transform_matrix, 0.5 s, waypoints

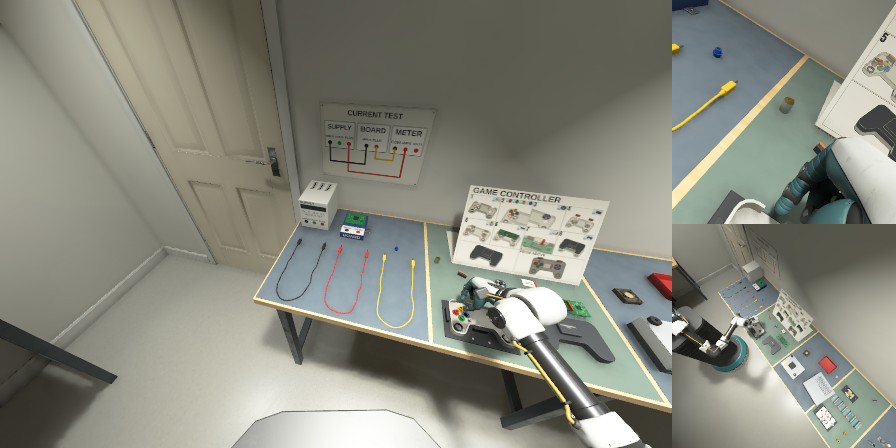R 443 -407 56, 6 19 -98, 98 -17 3, 8, tips 15 30 124, 15 64 125, 6 43 74, -10 40 66, -21 39 60. Base. Camera 84 -7 691, 76 -1 -65, -1 -100 0
matrix: 0.166 0.984 0.061 0.443 0.967 -0.175 0.188 -0.407 0.196 0.028 -0.980 0.056; gripper: 0.008; thumb: 0.015 0.030 0.124; index: 0.015 0.064 0.125; middle: 0.006 0.043 0.074; ring: -0.010 0.040 0.066; little: -0.021 0.039 0.060
base: 0.000 0.000 0.000

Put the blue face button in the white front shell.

matrix: 0.426 0.891 0.157 0.539 0.847 -0.454 0.277 -0.349 0.318 0.015 -0.948 0.081; gripper: 0.011; thumb: 0.015 0.028 0.124; index: 0.015 0.066 0.125; little: -0.022 0.039 0.059
